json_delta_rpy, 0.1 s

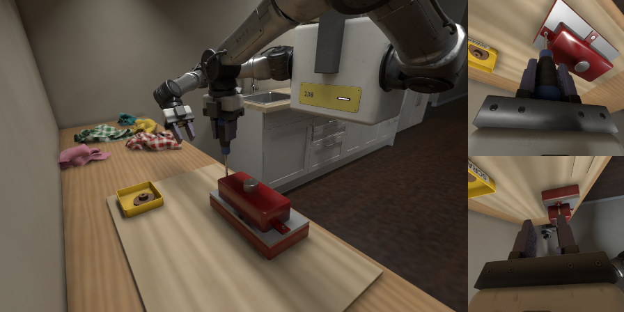R 451 -269 175, 2 66 -75, -100 3 0, 34. L 427 -71 229, 0 0 -100, -34 94 0, 29. Base. Camera 761 436 427, -53 -75 -40, -80 59 -3

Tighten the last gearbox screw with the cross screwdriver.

{"left": {"position": {"x": -0.5, "y": 0.1, "z": -0.1}, "rotation": {"roll": 0.1, "pitch": -0.1, "yaw": -12.7}, "grip": 0.00}}
